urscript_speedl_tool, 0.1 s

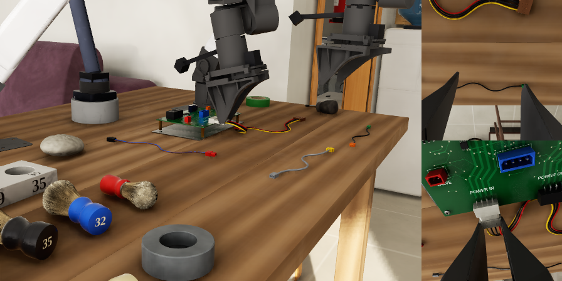R 32 201 928, 22 97 -12, 51 -1 86, 21. L 251 129 1003, -2 100 1, 66 1 75, 75. Camera 239, 1 26 97, 100 -3 0

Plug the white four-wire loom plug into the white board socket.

speedl(in_tool([0.005, 0.000, -0.001, 0.00, 0.00, 0.00]), a=5) # right
rq_move(218) # right
speedl(in_tool([0.000, 0.000, 0.000, 0.00, 0.00, 0.00]), a=5) # left
rq_move(0) # left
